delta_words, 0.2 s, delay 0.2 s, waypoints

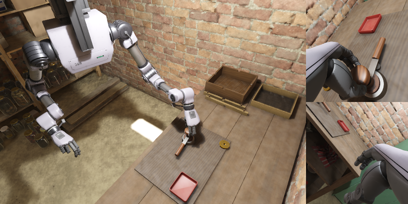R -506 842 569, 13 93 -33, 85 -28 -44, 68, tips 15 5 125, 24 89 126, 5 88 125, -11 40 66, -27 37 60. L 150 880 713, 0 100 1, -24 -1 97, 42, tips 14 -19 124, 23 -76 125, 5 -76 125, -11 -40 59, -27 -38 54. Base. Camera 982, -5 66 75, 100 8 0

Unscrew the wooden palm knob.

R near 1 open 1t500500500i500500500m500500500r500500499l500500500 L down 2 near 1 ccw 52 close 15t504470491i498518496m500515495r500499498l500498497 B500500500
